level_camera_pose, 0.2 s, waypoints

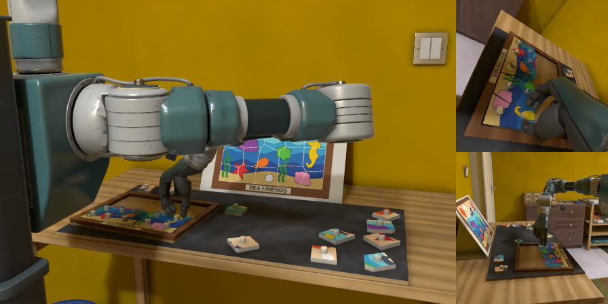R -129 382 1040, 0 100 -1, -77 0 64, 25, tips 15 26 125, 24 67 126, 7 67 125, -10 40 66, -22 39 59. Base. Camera 432, 0 23 97, 100 2 0
R468596510500600499423500564025t500500500i500500500m500500500r500500500l500500500 B500500500

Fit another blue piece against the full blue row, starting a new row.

R467591518500600499419500559026
